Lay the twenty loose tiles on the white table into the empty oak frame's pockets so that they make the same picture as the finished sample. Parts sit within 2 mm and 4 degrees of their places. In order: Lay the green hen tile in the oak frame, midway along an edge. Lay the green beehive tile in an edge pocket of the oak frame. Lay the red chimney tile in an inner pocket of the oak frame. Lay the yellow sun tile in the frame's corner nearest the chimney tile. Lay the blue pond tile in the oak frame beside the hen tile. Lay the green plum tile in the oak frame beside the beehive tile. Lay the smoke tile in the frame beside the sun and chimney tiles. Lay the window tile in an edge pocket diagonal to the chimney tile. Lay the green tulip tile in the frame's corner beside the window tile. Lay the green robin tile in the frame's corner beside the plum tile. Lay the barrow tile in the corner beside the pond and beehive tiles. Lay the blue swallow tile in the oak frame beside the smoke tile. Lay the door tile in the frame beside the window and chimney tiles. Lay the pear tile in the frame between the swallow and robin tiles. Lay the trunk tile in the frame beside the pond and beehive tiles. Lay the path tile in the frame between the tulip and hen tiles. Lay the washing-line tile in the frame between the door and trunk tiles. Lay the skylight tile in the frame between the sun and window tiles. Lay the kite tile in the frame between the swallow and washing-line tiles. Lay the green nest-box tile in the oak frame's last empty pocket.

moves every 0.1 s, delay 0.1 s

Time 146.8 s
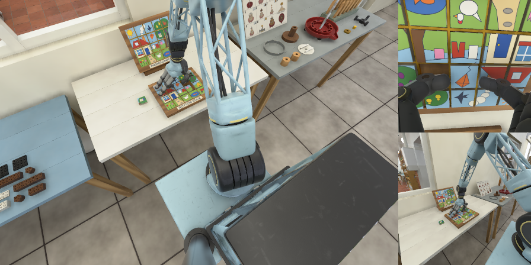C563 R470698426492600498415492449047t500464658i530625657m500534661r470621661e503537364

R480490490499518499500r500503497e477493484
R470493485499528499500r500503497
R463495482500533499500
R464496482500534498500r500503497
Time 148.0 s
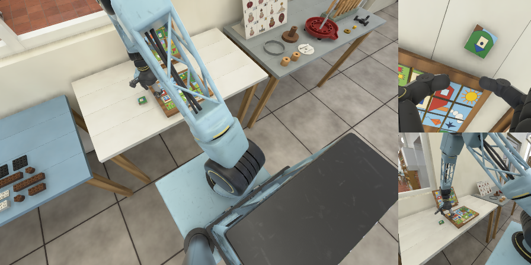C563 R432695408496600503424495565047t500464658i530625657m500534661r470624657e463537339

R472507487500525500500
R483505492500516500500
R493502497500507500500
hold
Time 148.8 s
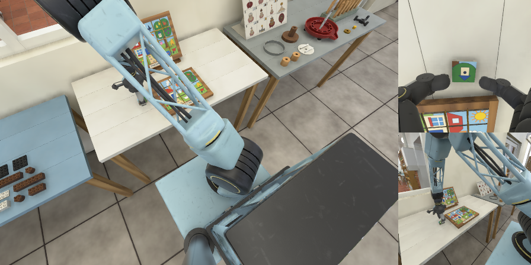C563 R419698403498600504456495590047t500464658i530625657m500534661r470625657e450542330

R500512500
R500515500
R501512500t500501500m500499500
R501508500t500504500m500495500
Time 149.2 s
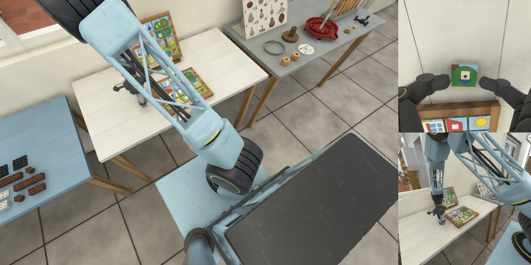C563 R419702402498600504456495590047t500464658i530625657m500534661r470625657e449544332

R500505500
Rm500495500
Rm500499500
Rt500503499i500499501m500497498r500498502
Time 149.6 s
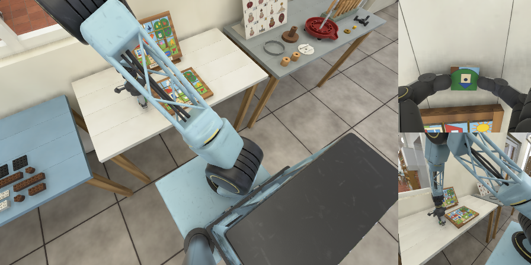C563 R419704403498600504456495590041t500467658i530625657m500531661r470625657e448545333

Rt500504499i500495504m500494498r500493506
Ri500492507m500495498r500493506
R500495500t500503499i500492506r500492506
R501490500i500493505m500496499r500492506
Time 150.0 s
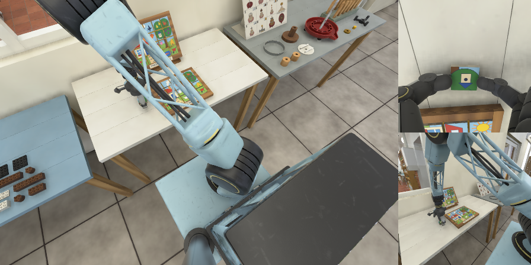C563 R419704402498600504456495590039t500467658i530619662m500530660r470619662e448545333

R504483501500498500500i500496503m500497499r500492505
R509480504500493500500t500502499i500495503r500494504
R525481513501481500500
R541484522502469499500i500498501r500500501
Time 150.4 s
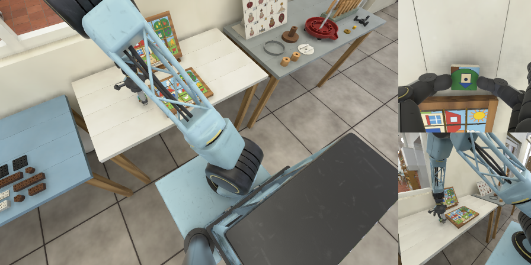C563 R422697404498600504449495586039t500467658i530611667m500530660r470610668e452541331

R547490525503465499500r500501499
R544496522503467500500r500501499
R540499520502470500500i500501499r500502498
R539500519502472500500i500502499
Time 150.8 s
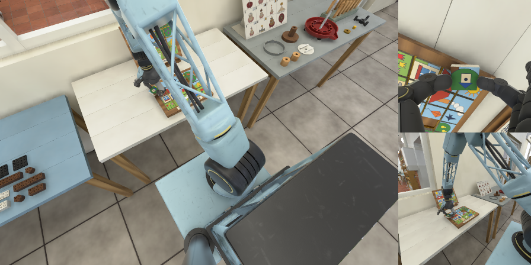C563 R442694414496600507412493546039t500467658i530611668m500530660r470611667e472534343

R536500518502473501500e535496521
R535500518502474501500e534497520
R535500518502474501500e533498519
R534499517502475501500
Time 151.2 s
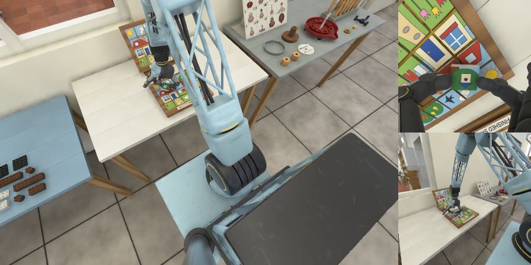C563 R457694421492599507401491508039t500467658i530613667m500530660r470612666e486532352

R533499517502475501500
R533499517501475502500
R533500517501476502500
R533501517501476502500
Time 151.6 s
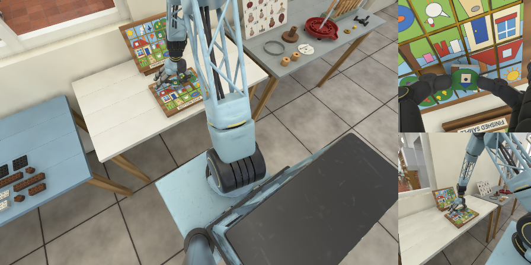C563 R471694428488599505405490472039t500467658i530613667m500530660r470612666e503533360

R529501514501479502500
R523501512501483501500
R514500508501489501500
R505500503
